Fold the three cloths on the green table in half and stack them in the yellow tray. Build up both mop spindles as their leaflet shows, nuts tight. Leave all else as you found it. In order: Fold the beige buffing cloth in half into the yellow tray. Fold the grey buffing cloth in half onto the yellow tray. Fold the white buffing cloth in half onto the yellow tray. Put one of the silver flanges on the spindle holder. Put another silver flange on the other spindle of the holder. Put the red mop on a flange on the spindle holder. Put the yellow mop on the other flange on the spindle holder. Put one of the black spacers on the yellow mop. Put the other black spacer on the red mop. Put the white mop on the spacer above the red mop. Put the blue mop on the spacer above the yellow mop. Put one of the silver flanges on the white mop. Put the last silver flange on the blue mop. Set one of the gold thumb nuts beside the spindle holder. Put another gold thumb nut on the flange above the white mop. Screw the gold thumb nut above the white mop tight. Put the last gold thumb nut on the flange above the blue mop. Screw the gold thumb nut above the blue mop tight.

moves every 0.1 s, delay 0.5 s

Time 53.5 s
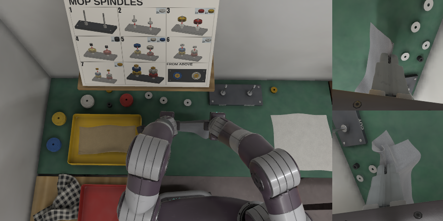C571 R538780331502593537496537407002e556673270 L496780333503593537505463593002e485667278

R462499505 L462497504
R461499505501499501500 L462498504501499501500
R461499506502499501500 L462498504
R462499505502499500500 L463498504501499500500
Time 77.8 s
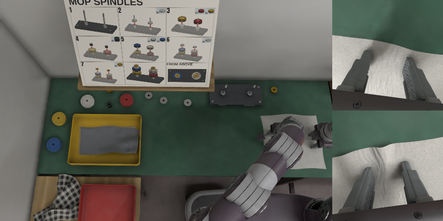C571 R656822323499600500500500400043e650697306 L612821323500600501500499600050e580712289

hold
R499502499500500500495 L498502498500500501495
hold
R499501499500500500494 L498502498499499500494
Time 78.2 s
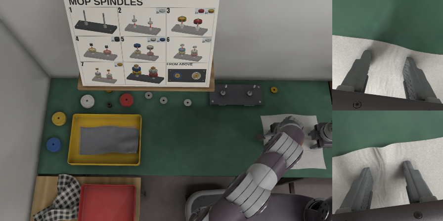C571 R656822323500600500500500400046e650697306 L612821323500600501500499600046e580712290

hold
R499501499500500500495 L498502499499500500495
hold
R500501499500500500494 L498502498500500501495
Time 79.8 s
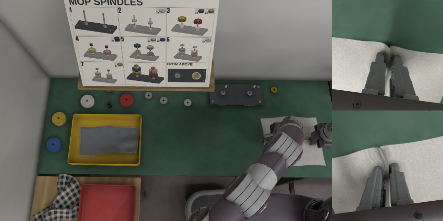C571 R656822323499600500500500400014e650697306 L612821323500600500501500600013e580712290

hold
R499500499500500500495 L498501498499500500495
R499500499499500500495 L498501498499500500495
hold
hold
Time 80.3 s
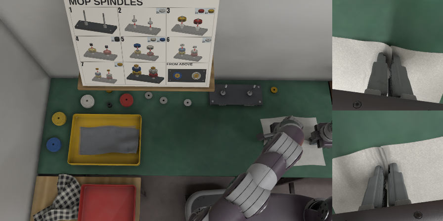C571 R656822323500600501500501400010e650697306 L612821323500600501501499600009e580712289

hold
hold
hold
hold
hold
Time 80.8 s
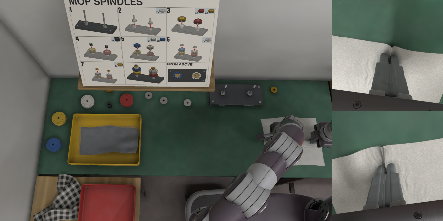C571 R656822323500600500500500400002e650697306 L611821323500600500501500600002e580712290

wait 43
R499499498 L499499499
R499497498 L499498499
R499494499 L499495499
R499491499 L499491499
R499488499 L499488499
R500485499501501500500 L499486499
R500483499 L500484499
R499481499 L500482499
R499480499501500500500 L499481499501500500500
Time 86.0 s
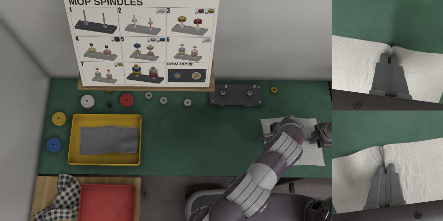C571 R656821323500600500500500400002e649695305 L611820323500600500501500600002e579710289

R499480499 L499480500502500500500
R499479499502500500500 L500479499503500500500
R499478499503500500500 L500478499503500500500
R499477499504500500500 L499477499503500500500
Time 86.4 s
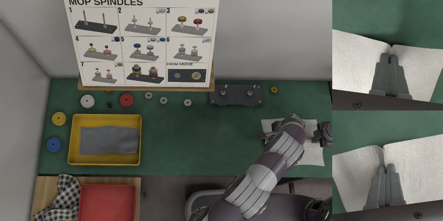C571 R656815323500600501499501400002e648689302 L612814323500600500501500600002e578706288

R498477500504500500500 L498477499504500500500
R495477500505500500500 L495477500505500501500
R493477501506500500500 L493477501505500501500
R489478502506500500500 L489478502506500500500
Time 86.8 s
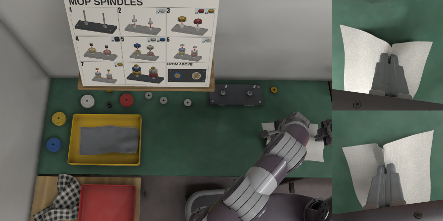C571 R656807323500600502499502400002e647684299 L611807323500600503500497600002e577701286

R485479503506500500500 L485479503507500500500
R482479505507500500500 L481480504507500500500
R479480505507500500500 L479480505507500500500
R477481505507500500500 L477482505507500500500
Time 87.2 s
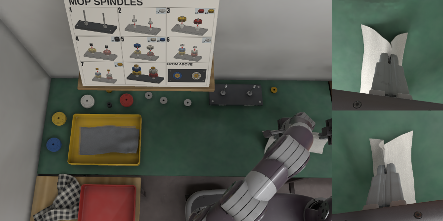C571 R655798323500600509499509400002e645676292 L611797323500600508500492600002e575693282

R475483506507500500500 L475483505507500501500
R472485506507500500500 L472486504507500501500
R470487505506500500500 L471488504506500500500
R468490504505500501500 L467491503505500500500
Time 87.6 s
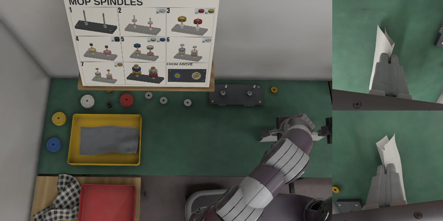C571 R649788325500598519499519402002e638669283 L604788325500598519500481598002e568683277

R465493503504500501500 L465493502504500501500
R463495502504500500500 L463496501504500501500
R461496502504500500500 L462497501503500500500
R460497503 L461498501503499500500
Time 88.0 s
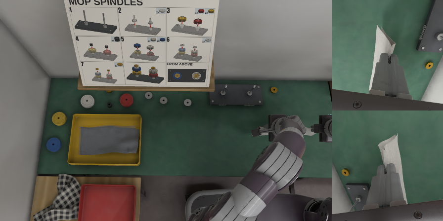C571 R638782327501596529499529404002e630665277 L594781328500596529501471596002e561677273

R459498503503499501500 L460499501503499501500
R459498503503500501500 L461499501503500501500
R460497502503500500500 L462498501503500500500
R463497501503500500500 L464498501503500500500
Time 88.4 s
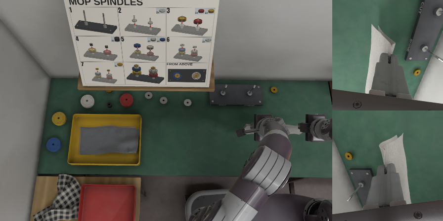C571 R624780329501594535499535406002e623663278 L579779329500594535501465594002e552673271

R467498502 L467498501503500501500
R473498502502499501500 L474498500
R479498501502499501500 L480498500
R485498501 L486498500501500500500
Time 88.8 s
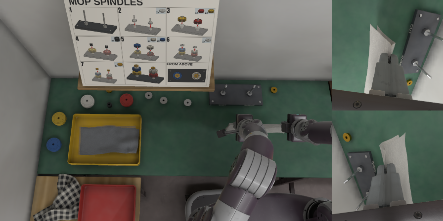C571 R609779330501592538499538408002e616662280 L565779330500593538500462593002e546672269

R491498501501500500500 L492499500
R495499500 L496499500501500501500
L499499499
hold
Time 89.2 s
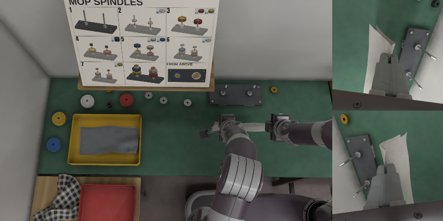C571 R594779330501591541499541409002e606663281 L550779331500591541501459591002e538670267

hold
hold
hold
R501499499
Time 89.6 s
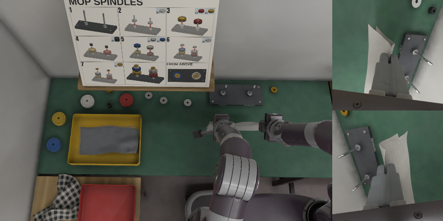C571 R591779331501591542499542409002e605664281 L546779331500591542501458591002e537670267

L501499499
hold
hold
hold
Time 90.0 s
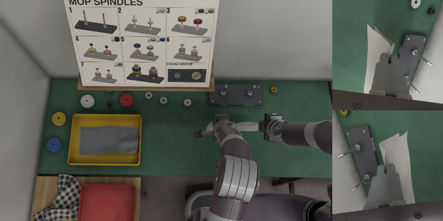C571 R591779331501591542499542409002e605664281 L546778331500591542501458591002e537671267

hold
B500502500
B500511500
B501525500
R497499498 L497500499 B502539500
B503550500
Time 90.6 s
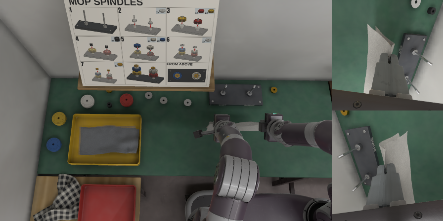C571 R591779331501591542499542409002e605664281 L547778331500591542501458591002e537671267

R496499499 B503558500
B503562500
B503562500
B503558500
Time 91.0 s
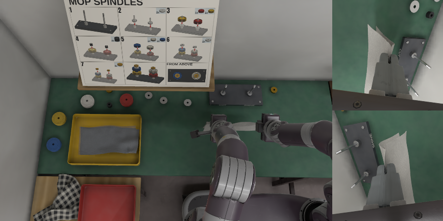C571 R583779331500591542499542409002e596664280 L539778331499591542501458591002e528671266

B502551501
B502540501
B501527500
hold
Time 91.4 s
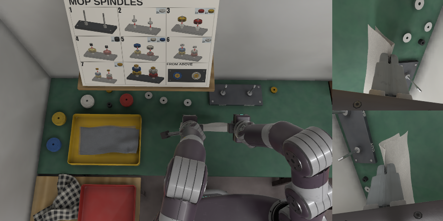C571 R556779330501591542499542409002e571664280 L512779330500591542501458591002e503671266

hold
hold
hold
hold
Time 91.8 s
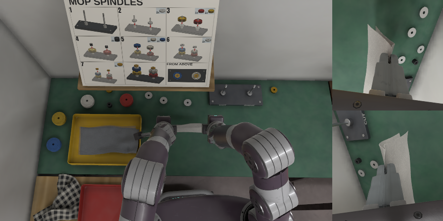C571 R539779330501591542499542409002e555664279 L495779330500591542501458591002e488671265

hold
hold
hold
hold
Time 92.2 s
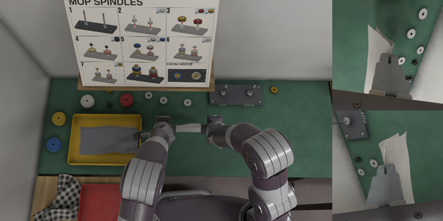C571 R540779329500591542499542409002e553663279 L495778330500591542501458591002e485671265

hold
hold
hold
R500499499500499500500 L501499497500499500500
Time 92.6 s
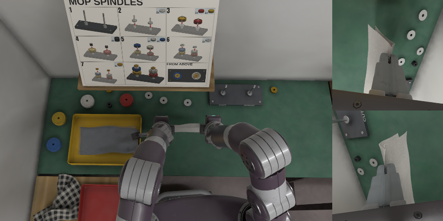C571 R538779330501591542499542409002e553664279 L494779330500591542501458591002e485671265

R500499499500497500500 L501499494500497500500
R500499499500494500500 L503499490500494500500
R500499499500491500500 L504499487500491500500e502502487
R500499499500489500500e505501498 L505499483500489500500e503502486
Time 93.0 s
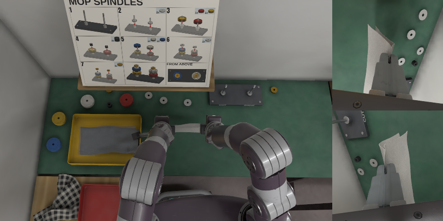C571 R539779330501591542499542409002e553664279 L494779330500591542501458591002e485671265

R501499499500487500500e504500501 L505499481500487500500e504501486
R500498499501486500500e503498503 L505499480500486500500e504500487
R500499499500486501500e503497502 L505499479500486501500e504499490
R500499499500487501500e504500502 L505499480500487501500e505497493
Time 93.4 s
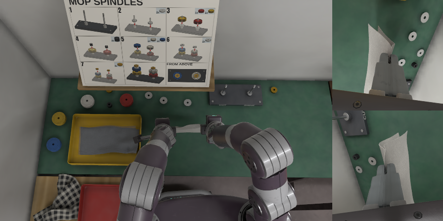C571 R538779330497591542506542410002e554664279 L495779326497591542494458591002e486672261

R500499500500487500500 L506500481500488500500e505496495
R500499500500487500500 L506500481500488500500e505497496
R500500499500487500500e504500503 L504499480499487500500e505497496
R495499499499487499500e502500504 L500499482498487499500e503495498
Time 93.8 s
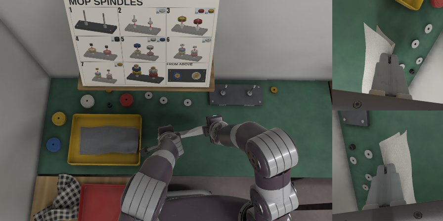C571 R538779330489591541523542412002e556663280 L498778319488591541476457587002e487672255

R489499501497488498500e497501504 L495500485497489497500
R482499503494490496500e490502503 L488499490495491496500
R476499504493493495500e488505505 L481499494492493495500
R470500505492495494500e482507505 L476500498492496495500
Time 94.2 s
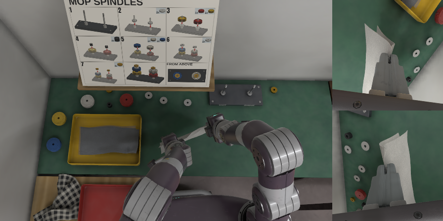C571 R539779330482591538539542418002e559663281 L500778311481590538461457581002e489671253

R465499507492497492500 L473500502493498496500
R464499508493501491500 L470499506495502497500
R465499508495506491500e483530484 L469499510498506499500e487496511
R466499506499511493500e487530478 L468499514500510500500e486500508
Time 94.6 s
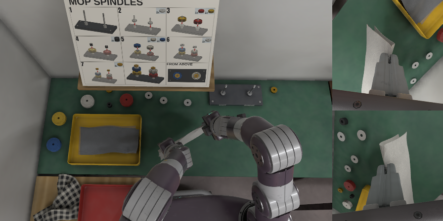C571 R533779330479593530550537422002e557664282 L495778306482594529448466578002e488668254

R471500499501513495500 L468500515501512501500
R470496499503516494500e485524478 L469496517503512501500e485497513
R470500500503516492500e485530476 L468499519503512501500e483499514
R472499500504516490500e488536470 L468499519503513501500e482500516
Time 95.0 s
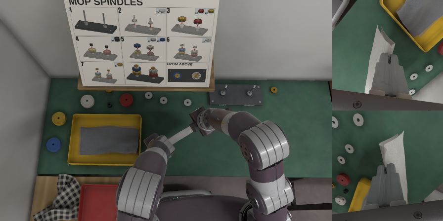C571 R522778332481596522553529420002e552665284 L485778308486597522447474581002e485665259

R467497500504518489500e483535471 L469497518502513501500e480496520
R470497500504518486500 L470497517502512502500
R470496500505518484500e479534475 L473497515502510501500e483503508
R472499499506517482500e480540471 L473498514502510501500e485510496
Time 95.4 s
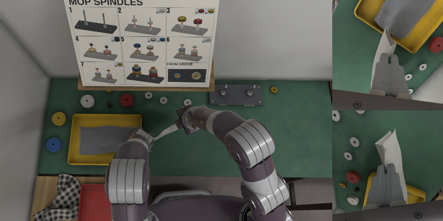C571 R510779333479595524538530413002e545668285 L469779316491596526463472589002e477664266

R471497498507519481500 L472498514502512499500
R463495498507523481500e474549467 L470496516503513498500
R464496500508522478500e469545470 L466499517504513498500
R462498502509522476500e466550470 L468502516503511500500e480515503
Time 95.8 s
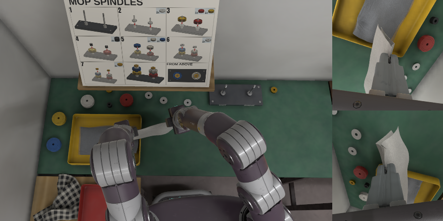C571 R500779333476594524523530407002e539669286 L457779324492595530478469593002e469662276

R457497504509523475500e460552471 L470500515503508501500e481510507
R449498507510523475500e453555473 L471500513503505502500e482509506
R439499510511524474500e445561476 L471500510503502502500e484509505
R427500513512524474500e437568478 L471500509503501502500e484510505
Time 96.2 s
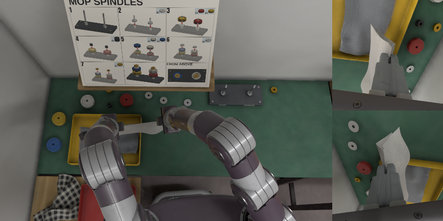C571 R493779333474593525513529405002e535669287 L447778329498595532491468594002e464665274

R415501518513524474500e430575480 L471501509503500502500e485510505
R403502522514524475500e423582481 L472501509503500502500
R392502526515524475500e416590483 L476501508503500501500
R390502526e415592483 L486500505
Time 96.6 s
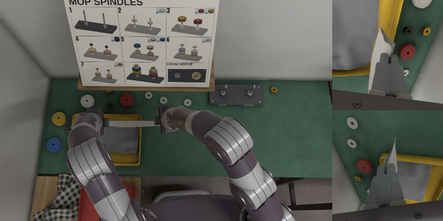C571 R491779333473593525511529405002e535670287 L433779336502593536501464593002e454672276

R389502526e415592483
Re415592483
Re415592483 L502498499
Re414592483
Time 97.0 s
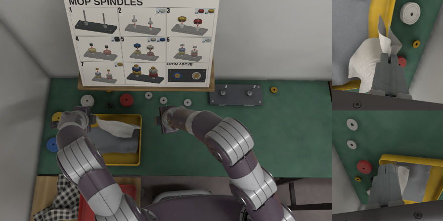C571 R492779333473593525511529405000e535670287 L421780339501592539501461592002e448676278

Re414592483
Re415592483
Re415592483
Re415592483
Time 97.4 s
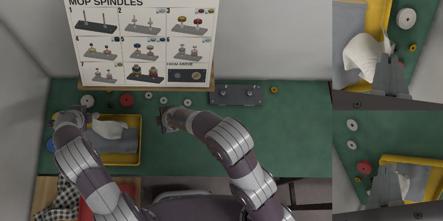C571 R492779333474593525511529405000e535670287 L420780340500592540501460592002e447677278

Re415592483
Re415592483
R501499499500500500500
hold
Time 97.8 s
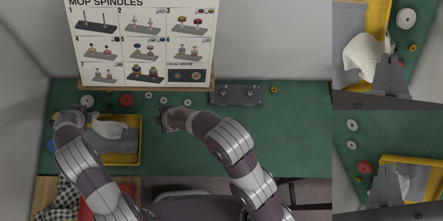C571 R492780333474593525511528405000e535670287 L420780340500592540501460592002e447677278

hold
hold
hold
hold
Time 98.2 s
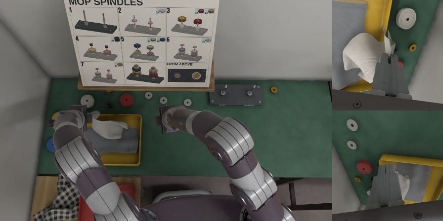C571 R492780333474593525511529405000e535670287 L420780340500592540501460592002e448677278

R502500498 L501498498499500500500
R503500495 L501498496498500500500
R505501492 L502497492497500500500
R507502489 L502496489495500500500
R508503486 L501494486493500500500
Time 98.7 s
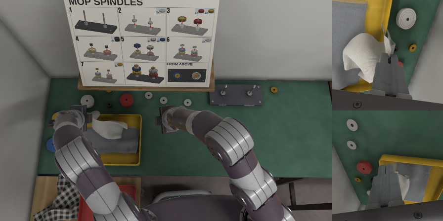C571 R492779333474593525511528405000e535670287 L420780340500592540501460592002e448677278

R509503483 L501494484492500500500
R509503483 L501494483492500500500
R510504483e504499493 L501494483491500500500
R510504485 L501495486492500500500
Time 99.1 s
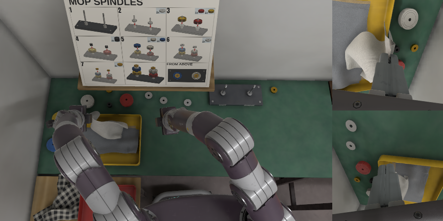C571 R493780331474593525511528405000e535669286 L420779338501593537501463593002e448675278

R509504487 L502496488494500500500
R506502490 L502496492496500500500
R505502493 L501497494497500500500
R504501496 Le498495505
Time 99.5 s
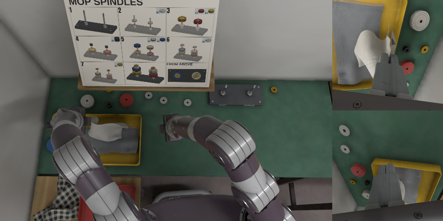C571 R496781325474593525511529405000e535668285 L420778333501596528501472596002e448673277

hold
hold
hold
hold
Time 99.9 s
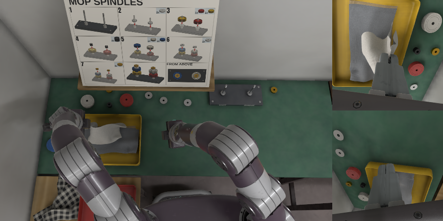C571 R499783320474593525511529405000e538668281 L420776328501598518501482598002e449672276

hold
R502499498 L502498498
L503498498
hold
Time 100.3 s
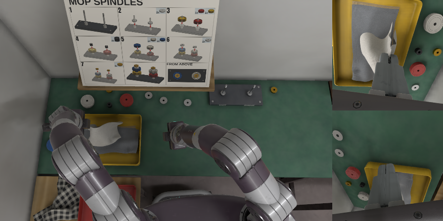C571 R499783320474593525511528405000e538669280 L420776328500598517501483598002e448671277

hold
hold
R502499499
R504500500
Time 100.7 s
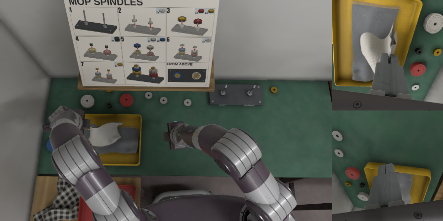C571 R499783320474593525511528405000e538669280 L420776327500598518501482598002e448670277

R508501503
R513502508501501499500
R520503512502502497500
R527505514502503496500
R534506516501503495500
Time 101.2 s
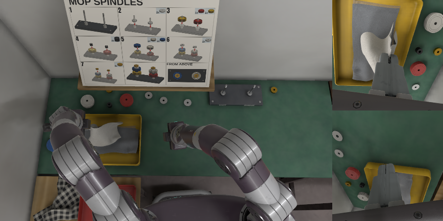C571 R500783320474593525511528405000e538669280 L420776327501598518501482598002e449670277

R541507516501503494500
R548509515500504493500
R553510513499505492500e519504514
R557511509498504492500
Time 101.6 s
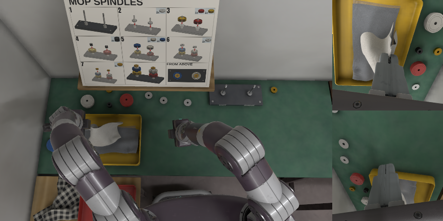C571 R507785325477594527510530405000e541669283 L420776327501598518501482598002e449670277

R564511504496505491500e524504516
R564511498494504491500
R557511493493504492500e522503517
R553511489492503494500e526507507
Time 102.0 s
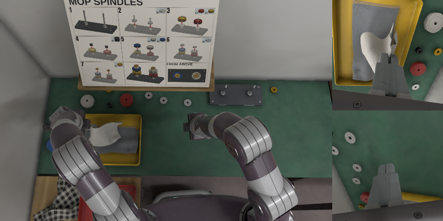C571 R524788331487595528508529405000e547670290 L420776327501598518501482598002e449670277

R548510484492503496500e526506504 Le500499502
R543509480491503498500
R537505482492502499500
R529507483492502500500
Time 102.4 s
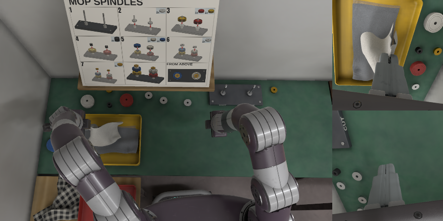C571 R550793332499598521505521402000e557672296 L420776327501598518501482598002e449671277

R523504486494502501500
R518503487495501502500
R514502489496500502500
R509501492
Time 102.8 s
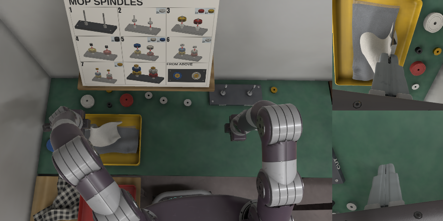C571 R567798325503600509501509400000e568673300 L420776327501598518501482598002e449670277

R505501495499501500500
R502500498
R501499500500500500500
R500499500
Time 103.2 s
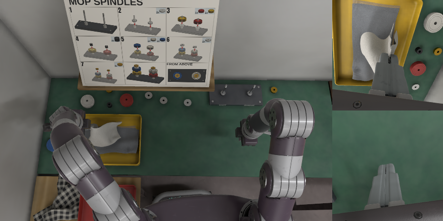C571 R575799320501600502499502400000e574674302 L420776327501598518501482598002e449670277

hold
hold
hold
hold
